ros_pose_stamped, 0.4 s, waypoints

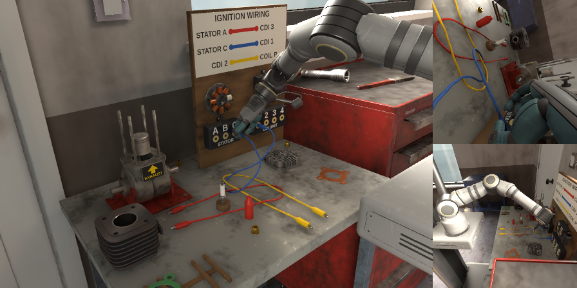R 594 72 91, 40 7 -91, -18 98 0, 10, tips 15 24 91, 15 56 92, 5 36 62. Base. Camera -74 629 440, 75 -53 -39, -59 -81 -5
pose: {position: {x: 0.5939, y: 0.0720, z: 0.0906}, orientation: {x: -0.088, y: 0.974, z: 0.017, w: 0.206}}
gripper: {position: 0.0099}
thumb: {thumb_x: 0.0145, thumb_y: 0.0236, thumb_z: 0.0907}
index: {index_x: 0.0145, index_y: 0.0559, index_z: 0.0917}
middle: {middle_x: 0.0050, middle_y: 0.0364, middle_z: 0.0622}
base: {forward: 0.0000, left: 0.0000, turn_left: 0.000}

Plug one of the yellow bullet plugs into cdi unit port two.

pose: {position: {x: 0.5228, y: 0.0726, z: 0.1221}, orientation: {x: -0.080, y: 0.986, z: 0.010, w: 0.144}}
gripper: {position: 0.0098}
thumb: {thumb_x: 0.0142, thumb_y: 0.0232, thumb_z: 0.0907}
index: {index_x: 0.0145, index_y: 0.0556, index_z: 0.0917}
middle: {middle_x: 0.0047, middle_y: 0.0368, middle_z: 0.0624}
